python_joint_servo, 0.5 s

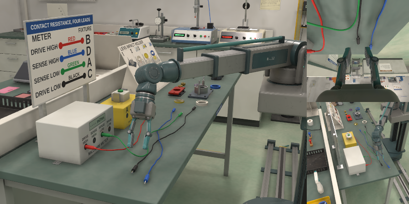R joints -54 90 138 139 21 -66 -44, 474 714 73, -3 51 -86, -100 -7 0, 36. Torso joints 603. Base. Camera 81 1657 530, 33 -90 -30, -94 -34 0
arm.servo_j([-0.944, 1.564, 0.138, 0.139, 0.367, -1.157, -0.774])
arm.gripper.move(0.036)
torso.move(0.603)
base.move(0.000, 0.000, 0.000)

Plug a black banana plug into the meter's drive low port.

arm.servo_j([-0.957, 1.532, 0.143, 0.145, 0.370, -1.125, -0.779])
